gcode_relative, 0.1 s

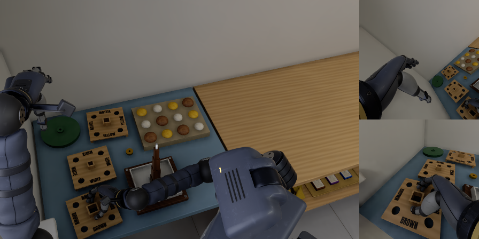R 518 110 38, 24 54 -81, 92 -40 1, 55, tips 15 12 124, 23 82 125, 6 82 125, -10 40 66, -22 39 60. L 550 140 594, 24 -24 -94, -67 67 -34, 96, tips 15 12 123, 21 -106 124, 4 -106 125, -13 -107 122, -28 -104 102. Base. Camera -2 390 1199, 36 -53 -77, -78 -63 7

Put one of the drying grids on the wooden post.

T1 G91 G1 X-0.3 Y-0.3 Z-1.5
